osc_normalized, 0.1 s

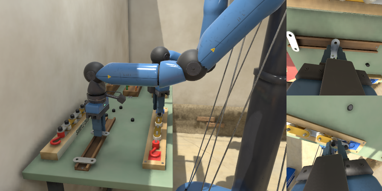R 364 -28 77, 0 0 -100, 28 -96 0, 24. L 604 76 43, 0 0 -100, -34 -94 0, 24. Base. Camera 522 777 452, -11 -93 -36, -99 11 1

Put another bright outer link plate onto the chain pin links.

[0.067, -0.077, 0.013, 0.000, 0.000, 0.000, 0.43, -0.134, -0.013, 0.040, -0.002, -0.004, -0.214, 1.00, 0.000, 0.000, 0.000]
